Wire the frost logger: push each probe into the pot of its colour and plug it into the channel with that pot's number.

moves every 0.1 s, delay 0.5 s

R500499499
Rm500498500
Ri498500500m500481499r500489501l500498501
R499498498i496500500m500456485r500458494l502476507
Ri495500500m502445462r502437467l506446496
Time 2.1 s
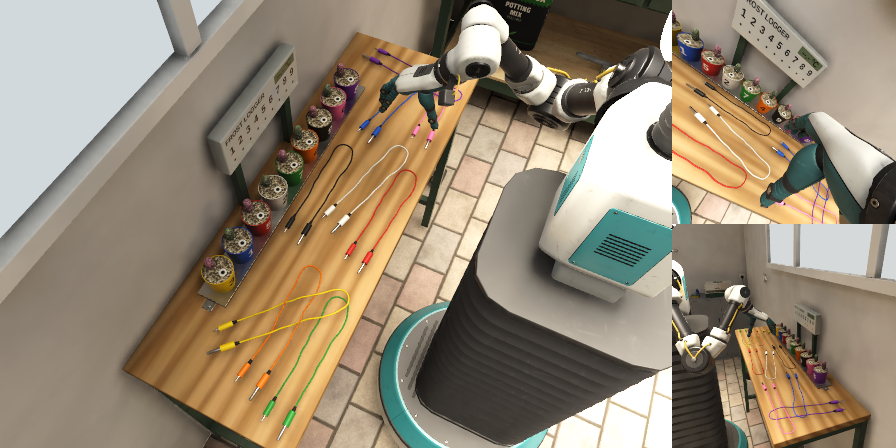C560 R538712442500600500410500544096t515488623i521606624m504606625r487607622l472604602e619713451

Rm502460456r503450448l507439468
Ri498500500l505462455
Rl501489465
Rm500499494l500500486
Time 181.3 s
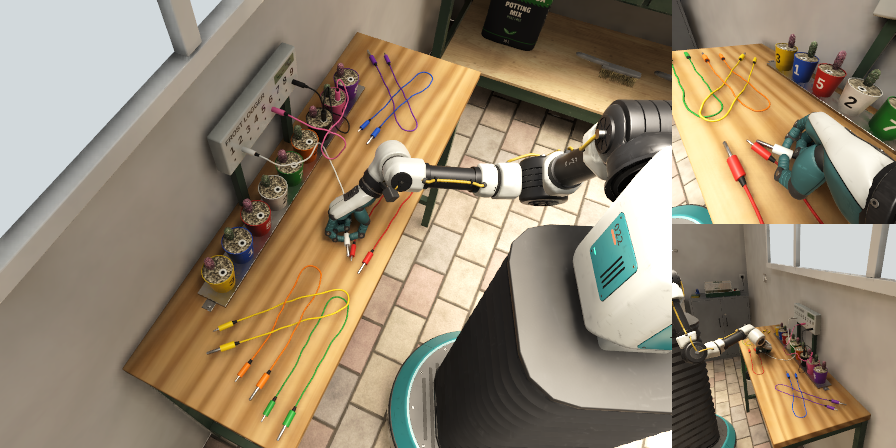C560 R505768395503589455400499493000t517536605i519558608m507544566r490540559l479540554e607725407

R498475500503498502500t503516491i504482489m500501498r500501498l500501499
R494473501507496505500t502512494i502486492l500501499
R491472502512493508500t502510495i502488493r500501499
R489471504516491511500r500501500
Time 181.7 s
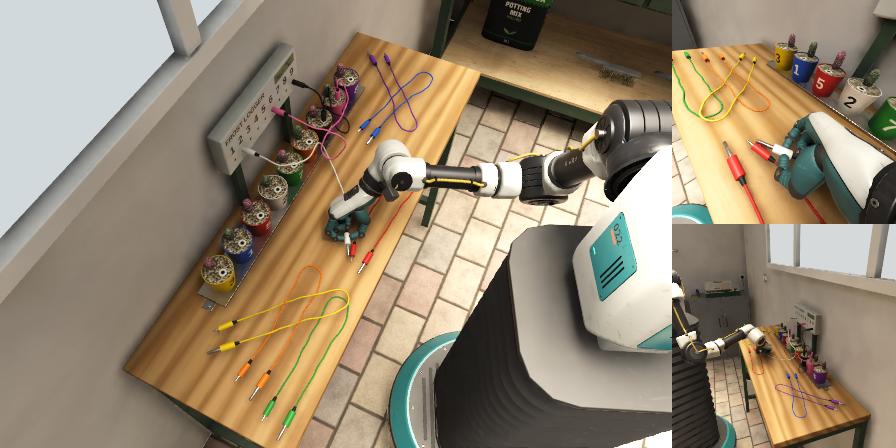C560 R505766395503589455400500493000t517536605i519558608m507544563r490542557l478541552e607724408

R487471505518489513500m500500501
R487472506519489513500
R487473506520489513500
R487475506520489513500
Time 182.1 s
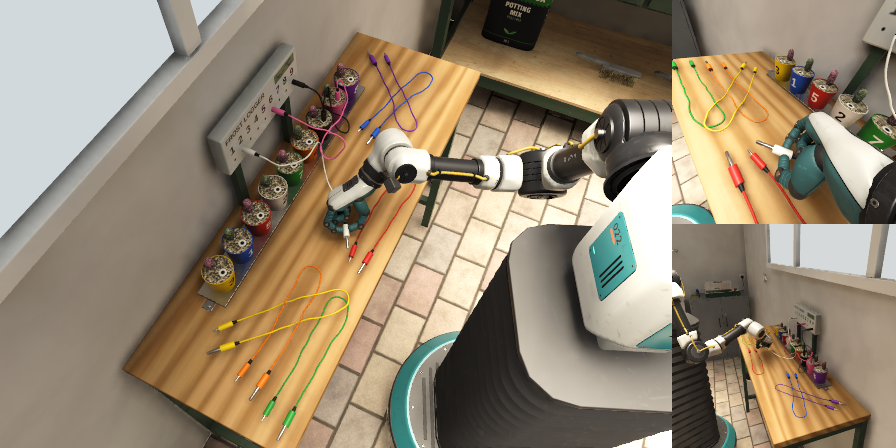C560 R503755396499593464401494487001t516536606i520558609m507545561r490543555l478542550e606724410

R488476505520488513500
R488478506520488513500
R488480506520489513500
R487482507520489514500
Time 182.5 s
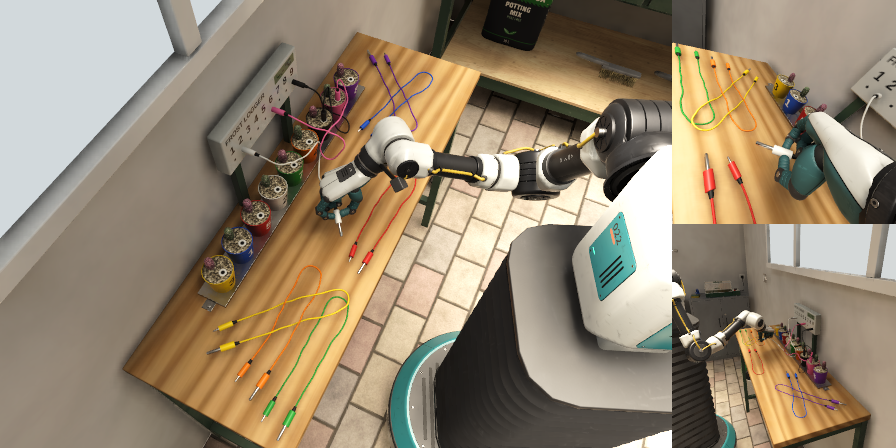C560 R498744400486598486406483470002t516535605i518558608m507545562r490543555l478542550e602724409

R487484507520489514500
R488486507520488514500
R488488507520489513500
R488491507520489513500t503512494i503487492l500499501
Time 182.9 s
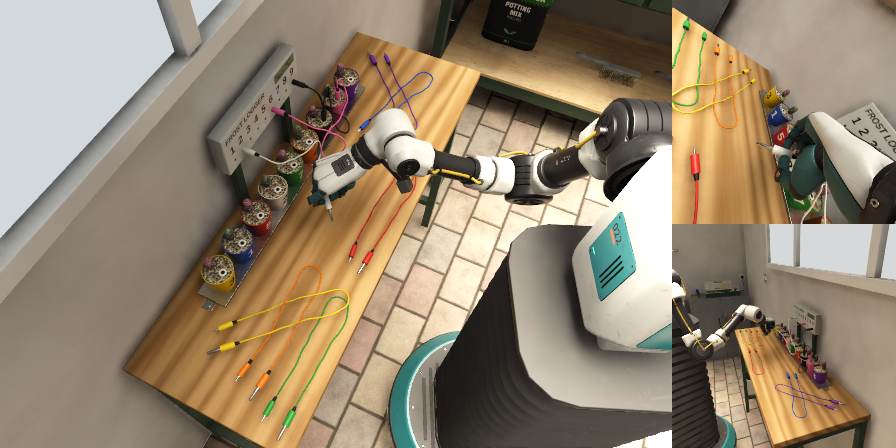C560 R492735404468594511417478449002t516535605i518558608m507545562r490543555l478542550e599724406

R487492507520488514500t502511495i502488493
R488493508520488514500
R486494509519489513500t502511495
R480498511517490512500
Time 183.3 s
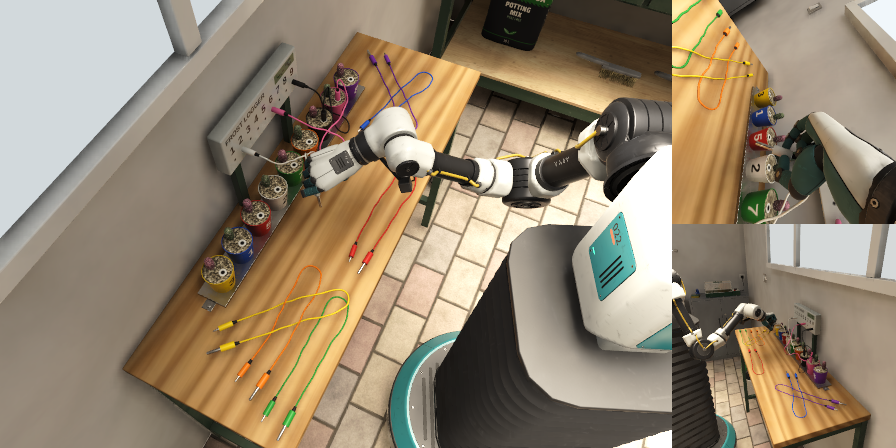C560 R486728408447579529432480430002t516535605i518558608m507545562r490543555l478542550e599725406

R474502514514492510500
R470508515508496505500
R470513514504498502500
R479518509t503512494i503487492
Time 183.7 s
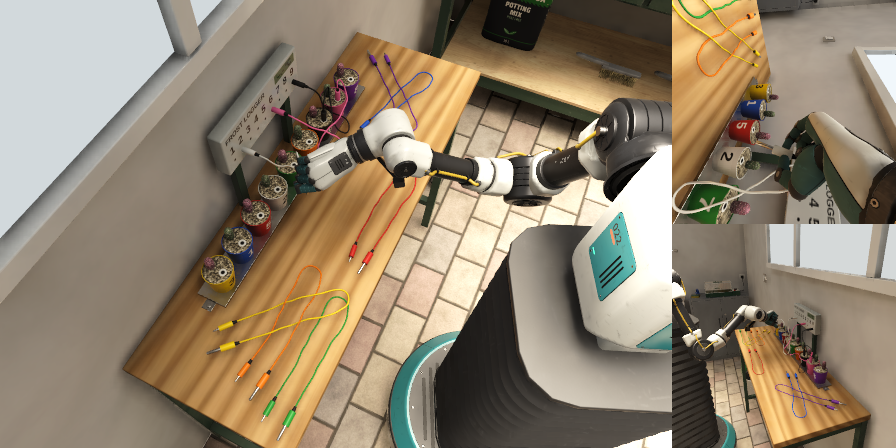C560 R479725412427557539448491415002t516535605i518558608m507545562r490543555l478541551e599724408

R491519503t503515493i503485491
R498512500t503514493i503486491
Rt502511495i502488493
hold
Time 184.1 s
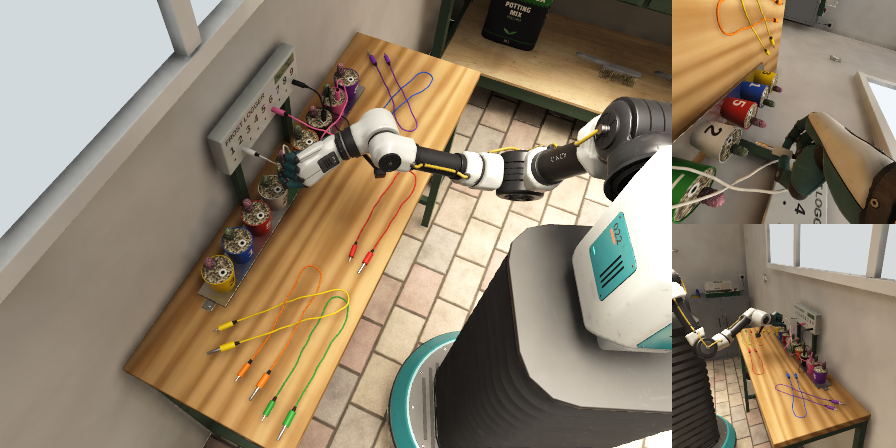C560 R467727418418541540456500410002t516535605i518558608m507545562r490543555l478541551e591722408

hold
R501501499499500498500
R501504499498500496500
R500507499499500496500
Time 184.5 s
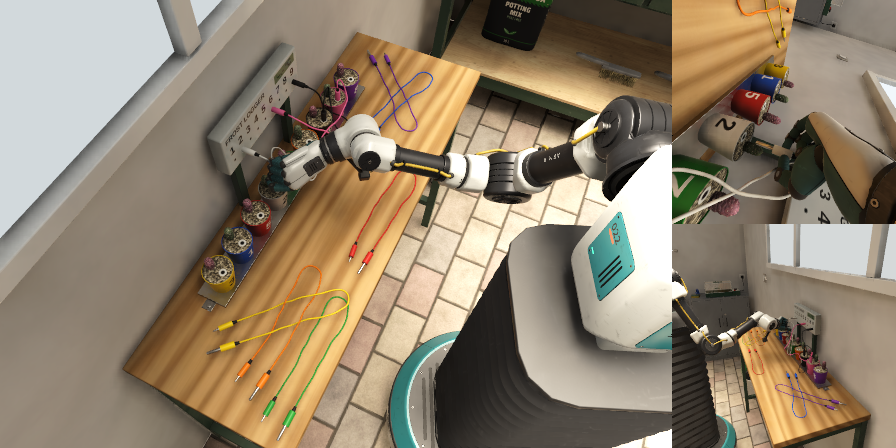C560 R463734420418541540457500410001t517535605i519558608m507545562r490543555l478541551e589722407

R500509499
R501509498
R501509498
R500510499
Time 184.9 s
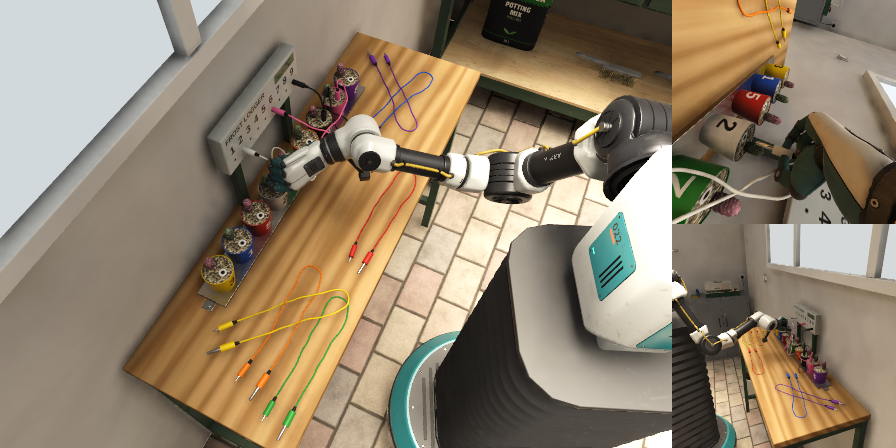C560 R463734420418543539457500410002t516535605i518558608m507545562r490543555l478541551e588722407

R500510499
hold
R501502499t503512494i503487492
Rt503514493i503485491
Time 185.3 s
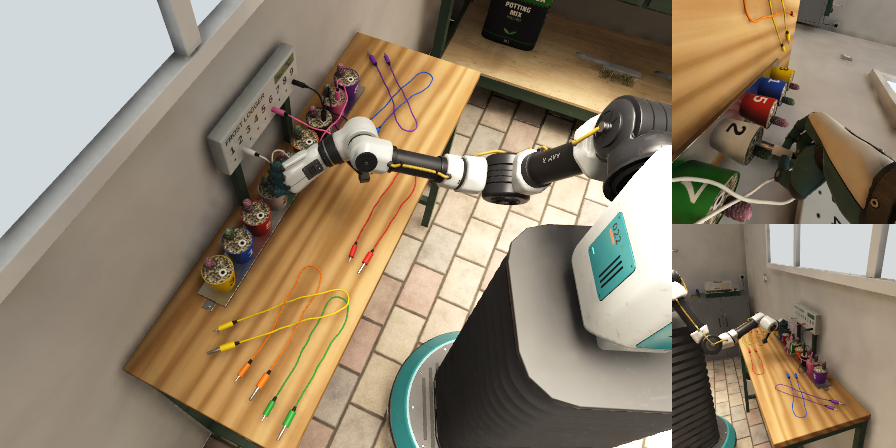C560 R463739420420545539457501410002t516535605i518558608m507545562r490543555l478541551e588722406

Rt504517491i504483489
R501502500t505521487i505479485
R501505500t506526483i506475480
R501508499t506527481i507474478
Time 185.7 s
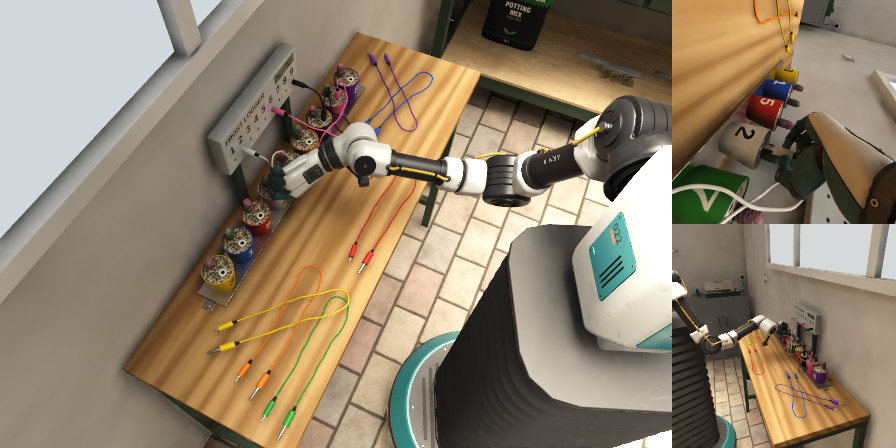C560 R463741420419545539457501410001t516535605i518558608m507545562r490543555l478541551e588722405

R501510499
R500509499i507473478
R501512499
R500514499
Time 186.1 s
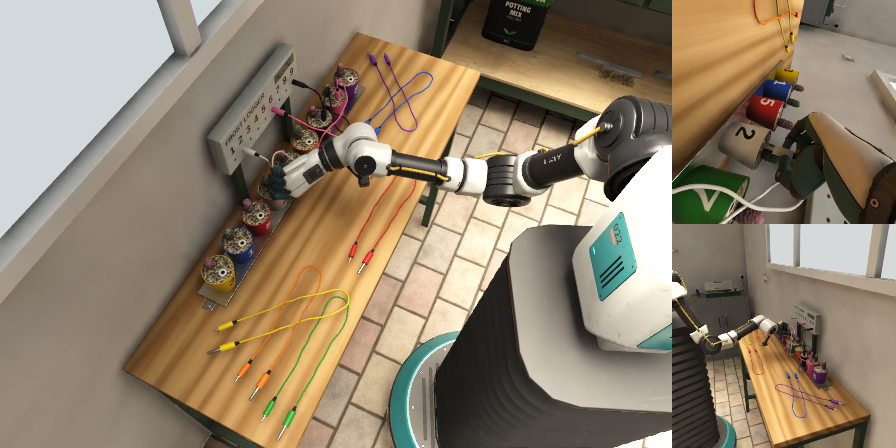C560 R463742420419545539457501410001t516536605i518558608m507545562r490543555l478541551e588722405

R500517499
R501519499
R501522499
R501523499
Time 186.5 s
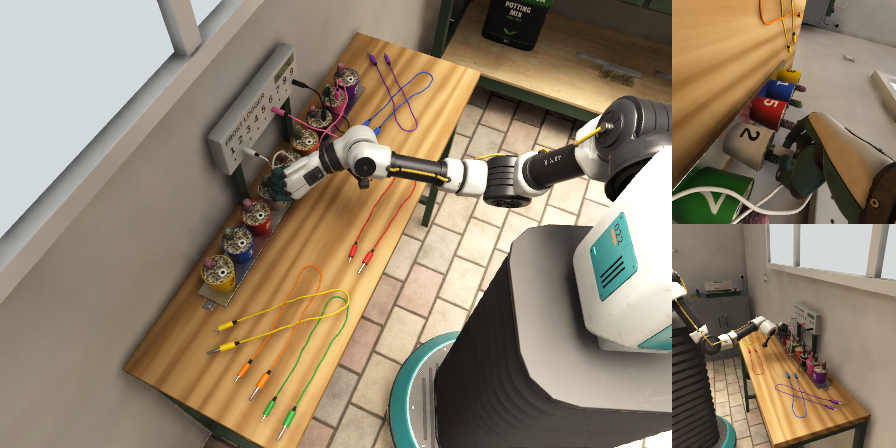C560 R463743420419544539457500410000t515536605i518558608m507545562r490543555l478541551e588723405

R501522499
R500514499500500498500
hold
hold
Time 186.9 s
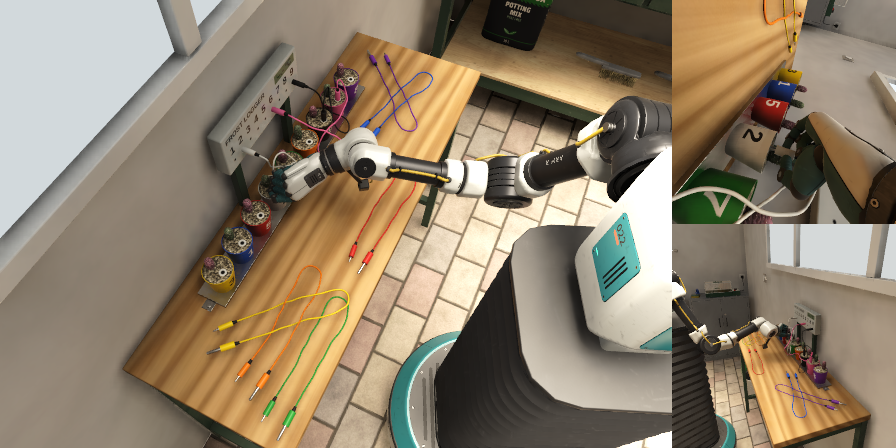C560 R463745420418543539457500410000t513537604i518558608m507545562r490543555l478541551e588723405

R501506499500500499500t504515492i503484491
R501501499t500501500i500499500
R501500499500500500500t500498500i500502500
R500500499t500496500i499504499
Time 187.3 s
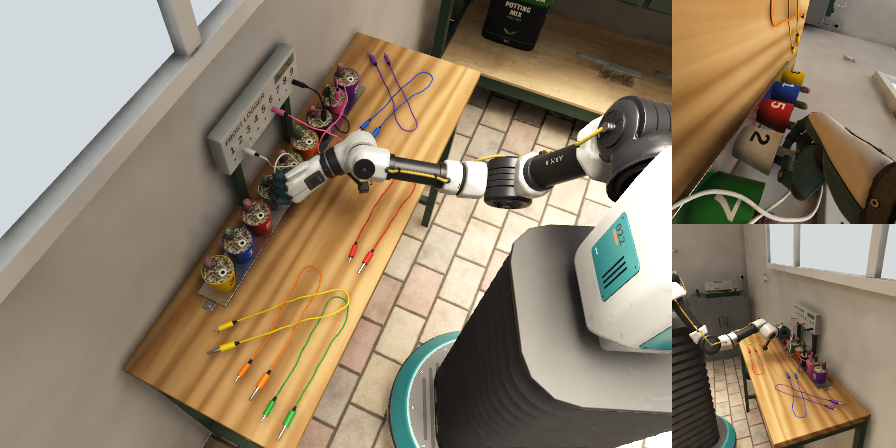C560 R463747420419544539457499410000t513537604i518558608m507545562r490543555l478541551e588723404

Rt501493500i499506499m500499503r500499502l500500501
R501498498t503492501i499506499m500498507r500496504l501497503
R507496496t504496502i500503500m500498507r500499505l501499504
R512495494t503500501m500499507r500499503l501498504
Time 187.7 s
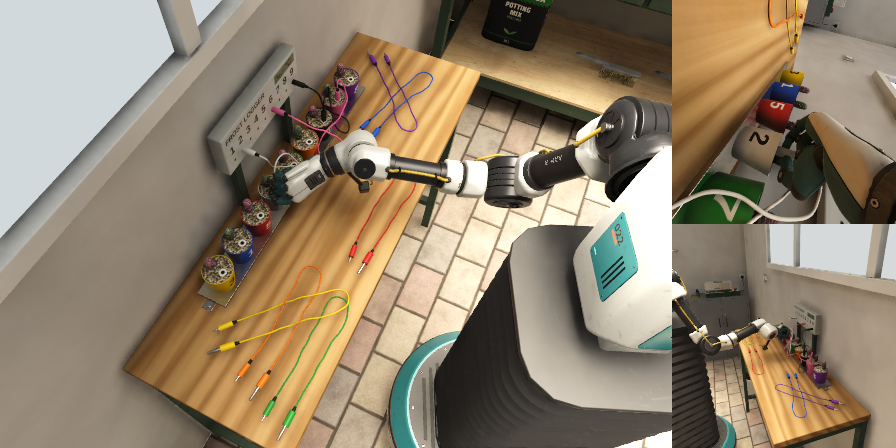C560 R464747420419544538457499410003t512535605i518560609m507545562r490543555l478541551e589723405

R515491492i500499500m500500505r500501505l501500505
R518488492500500499500t501501500m500500504
R524485497496501496500
R530483504492503492500r500500502l500500502
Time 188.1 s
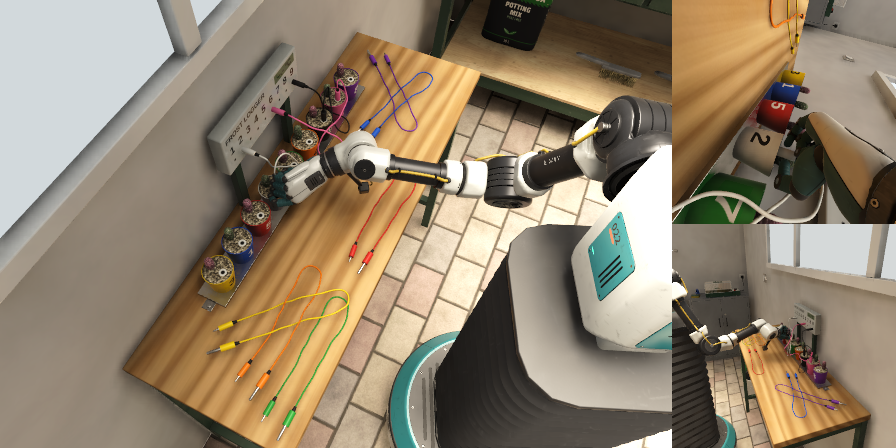C560 R464747420419544538457499410013t515527606i517566608m507543568r490540559l478539554e590723405

R535485514487505487500l500500501
R536489521484506483500r500499501
R535492525482508481500r500499501
R534494526482509481500
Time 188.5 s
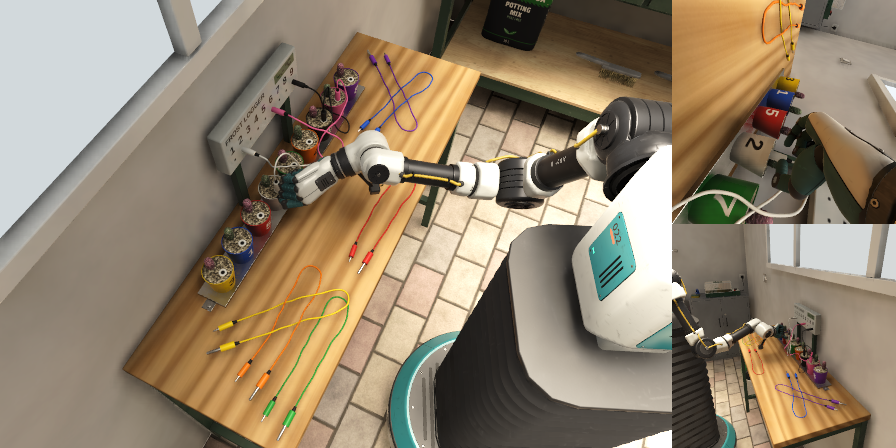C560 R472743418420547538456498410011t517529606i517565608m507543574r490541564l479539558e598724407

R533497526482510482500
R531498527482512483500
R529499529482513483500
R528501530482514484500
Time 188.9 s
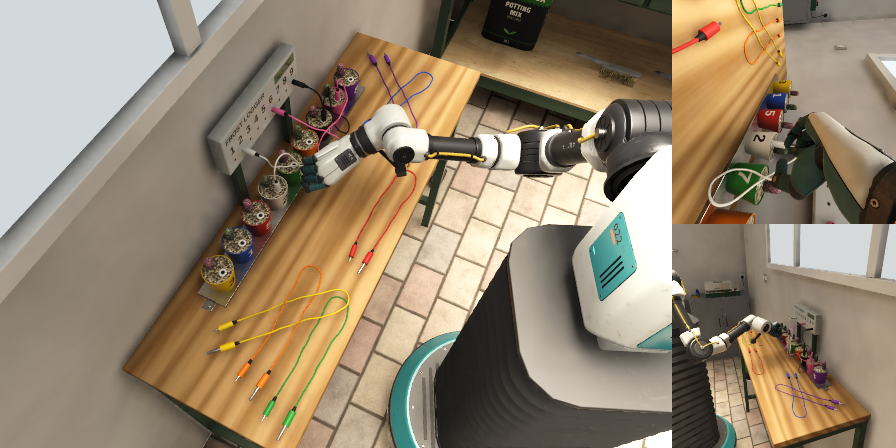C560 R488740426437571531447490416010t517529606i517565608m507543574r490541566l479539560e608714426

R525504531482515485500
R523506532483516485500
R521508533483517486500
R520510534483518487500
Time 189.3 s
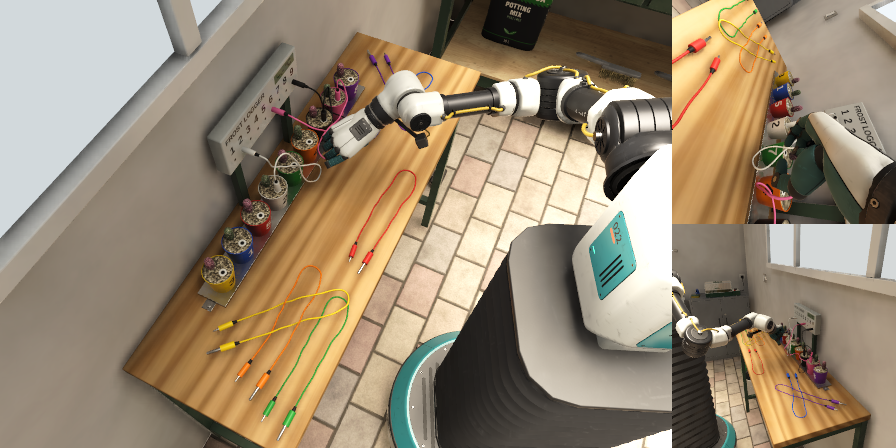C560 R504740439465592516429485432010t517529606i517565608m507543574r490540566l479539560e615691446

R519513536482518488500
R518514536482518490500
R517517536483519491500
R516518537483520491500
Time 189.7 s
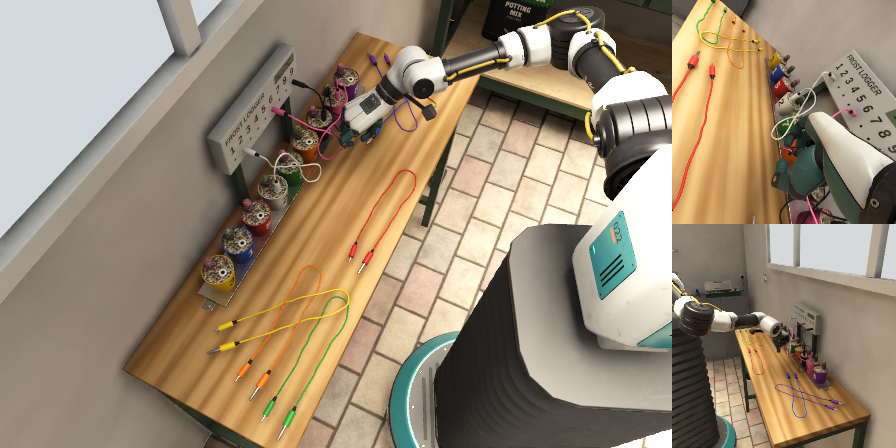C560 R513744451484599500414486451010t517529606i517565608m507543574r490540566l479539560e614669455

R514518534485518493500
R512517532486517494500
R510514525489514495500
R507510517492510497500
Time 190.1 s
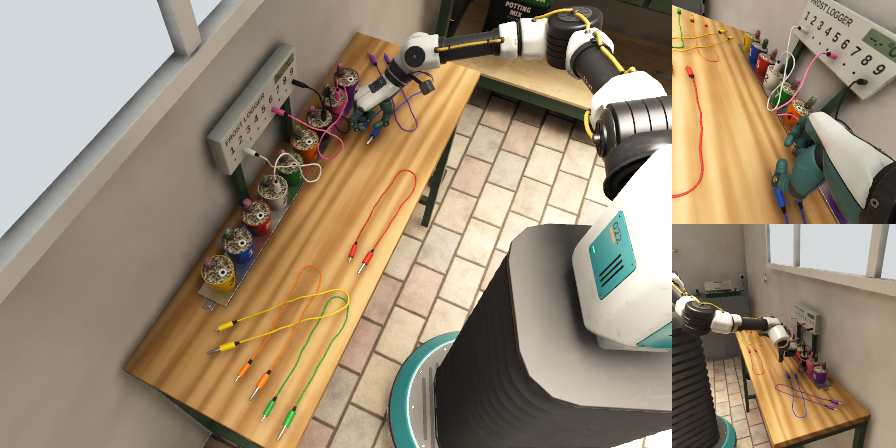C560 R521750466496597476402491480010t517529606i517565608m507543574r490540566l479539560e613675453

R504504508497505498500
R502500501
hold
hold
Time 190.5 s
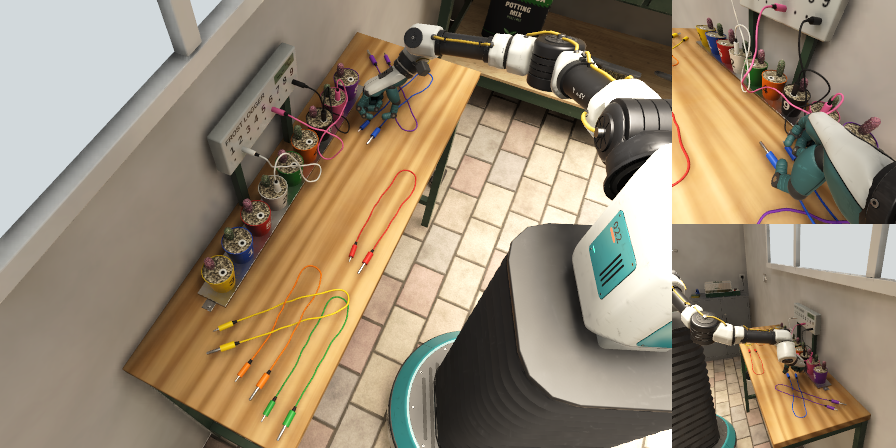C560 R526758479496590457400499506010t517529606i517565608m507543574r490540566l479539560e606686448

R500499496501504500500
R499500491501508500500
R499502486500511500500
R498503484500513501500
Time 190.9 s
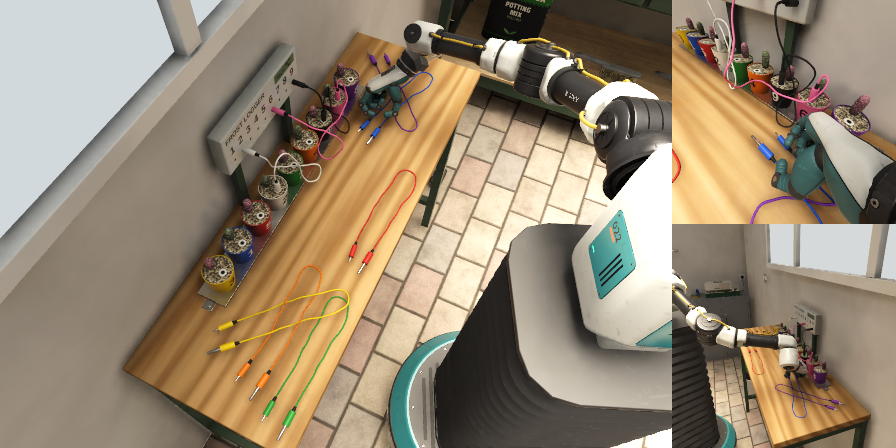C560 R527759481496589454400500510010t517529606i517565608m507543574r490540566l479539560e603687447

R497505485500512501500
R497507487500508500500
R497510491500504500500
R498513494
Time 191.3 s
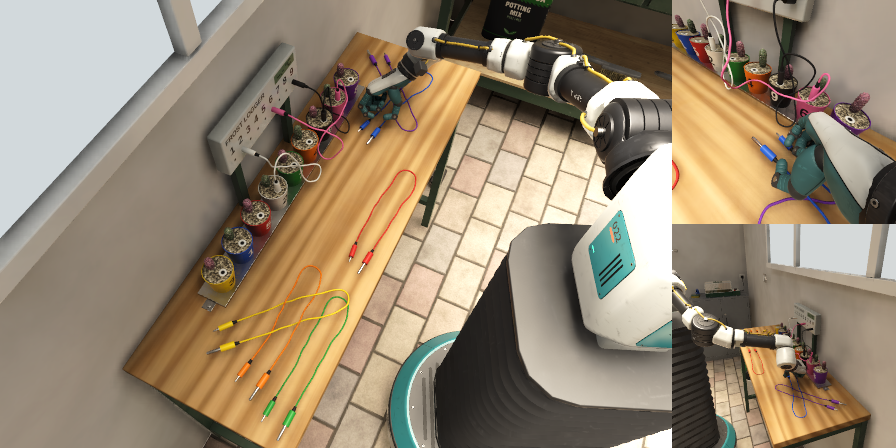C560 R526760479492589455402501519010t517529606i517565608m507543574r490540566l479539560e610685449

R499512497
R500509498501500500500
R500505498
Rm499501501
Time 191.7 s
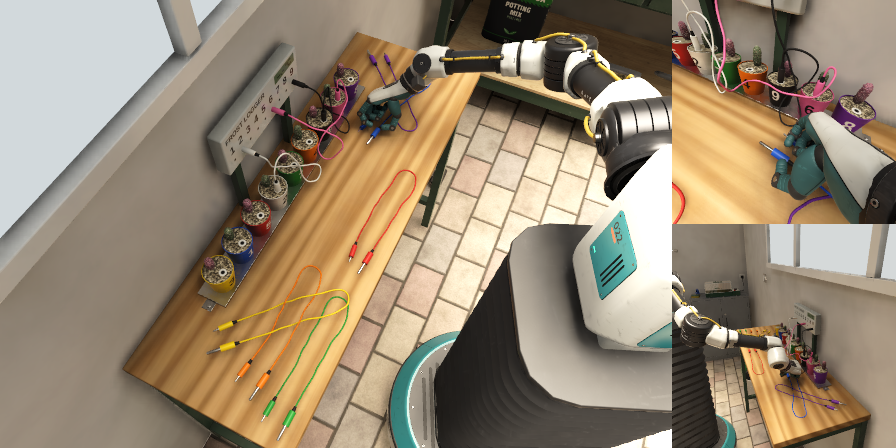C560 R525764474486589457405500532010t517529606i517565608m507543574r490540566l479539560e615685449

hold
hold
Rt500503501i500497501
Rt500504501i500496501
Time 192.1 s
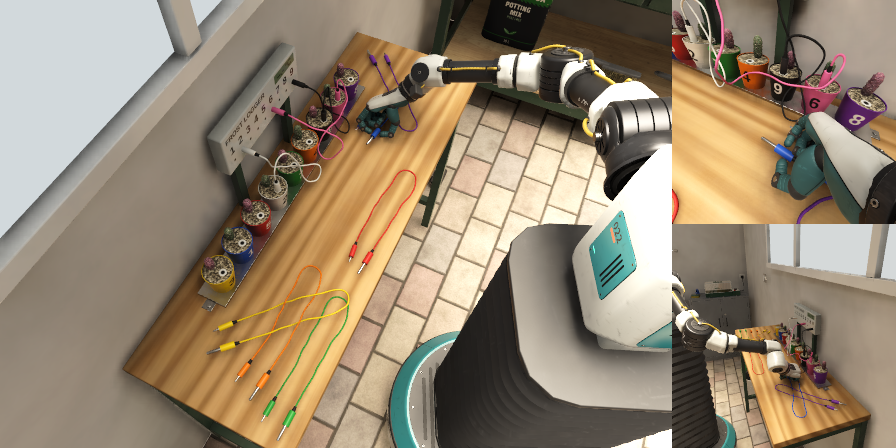C560 R524768473485589457405500532010t517529606i518565607m507543574r490540566l479539560e614689447

R500501498i501495500
Rt500503500i501495500
Ri500495500
Rt499500499i500498499
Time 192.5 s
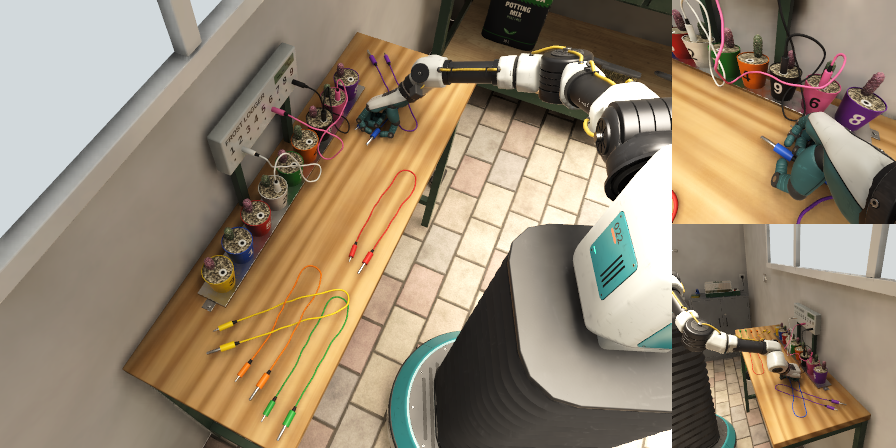C560 R524768473485589457405500532010t518529606i518565607m506544574r490540566l479539560e614690446

Rt500508495i501490494m500500498r500500498l500500498
Rt502517490i504483489m501500497r500500497
Rt502521488i504481487m501500497r500500497l501500497
Ri504482488m500500497r500500497
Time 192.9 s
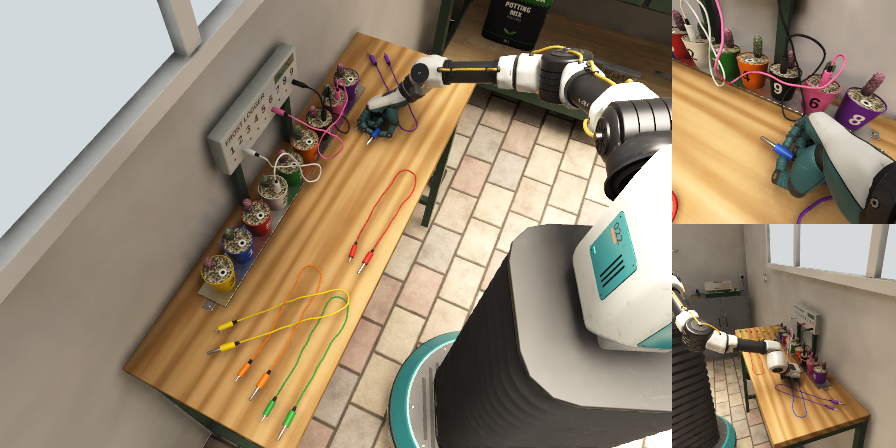C560 R524768473485589457405499532004t518533606i518560608m506544574r490540566l479539560e614690446

Rt503521489i505480488m500500497r500500497l501501498
Rm500500497r500500497l501501498
Rm500500497r500500497l500500498
Ri505480486m500500497l500500498
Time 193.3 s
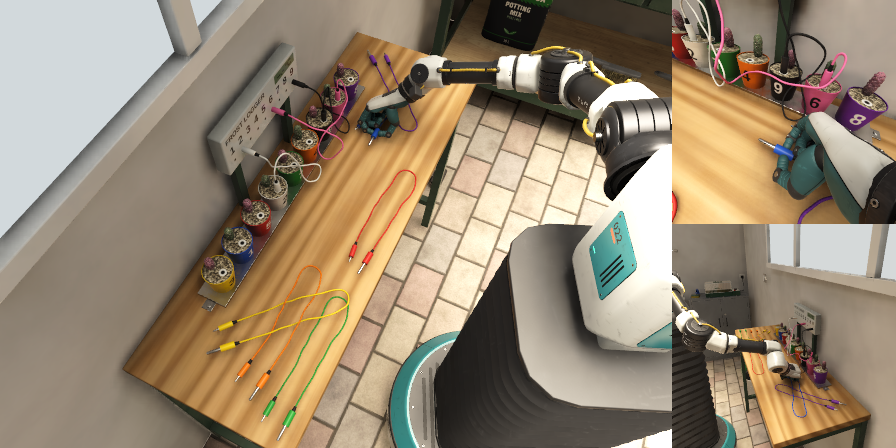C560 R524768473485589457405500532001t518535604i519558606m507544571r490540563l479539557e614690446

Rm500500497r500501497l500500498
hold
Rm500501498l500501498
R501498499
